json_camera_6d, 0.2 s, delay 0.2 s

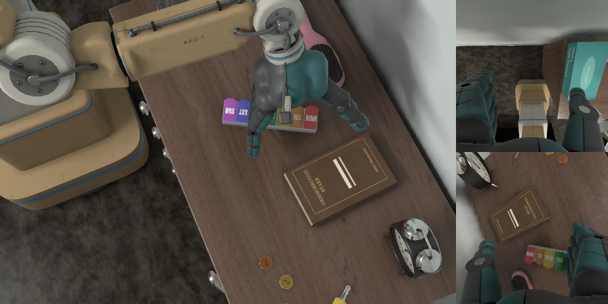R 136 -51 922, 28 57 77, -95 6 30, 156, tips 0 -96 181, 43 93 184, 14 93 184, -14 93 184, -43 93 184. L -33 -620 966, 2 29 96, 39 88 -28, 156, tips 0 97 180, 43 -93 183, 14 -93 183, -14 -93 183, -43 -93 183. Camera 959, -3 -29 -96
{"right": {"position": [0.136, -0.051, 0.922], "rotation": [-0.119, 0.819, -0.562, -0.953, 0.065, 0.296], "gripper": 0.156, "thumb": [0.000, -0.096, 0.181], "index": [0.043, 0.093, 0.184], "middle": [0.014, 0.093, 0.184], "ring": [-0.014, 0.093, 0.184], "little": [-0.043, 0.093, 0.184]}, "left": {"position": [-0.033, -0.620, 0.966], "rotation": [0.919, -0.382, 0.094, 0.393, 0.877, -0.276], "gripper": 0.156, "thumb": [0.000, 0.097, 0.180], "index": [0.043, -0.093, 0.183], "middle": [0.014, -0.093, 0.183], "ring": [-0.014, -0.093, 0.183], "little": [-0.043, -0.093, 0.183]}}

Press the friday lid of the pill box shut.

{"right": {"position": [0.135, -0.057, 0.897], "rotation": [-0.122, 0.817, -0.564, -0.950, 0.069, 0.305], "gripper": 0.156, "thumb": [0.000, -0.096, 0.181], "index": [0.043, 0.093, 0.184], "middle": [0.014, 0.093, 0.184], "ring": [-0.014, 0.093, 0.184], "little": [-0.043, 0.093, 0.184]}, "left": {"position": [-0.033, -0.620, 0.966], "rotation": [0.920, -0.381, 0.095, 0.392, 0.877, -0.276], "gripper": 0.156, "thumb": [0.000, 0.097, 0.180], "index": [0.043, -0.093, 0.183], "middle": [0.014, -0.093, 0.183], "ring": [-0.014, -0.093, 0.183], "little": [-0.043, -0.093, 0.183]}}
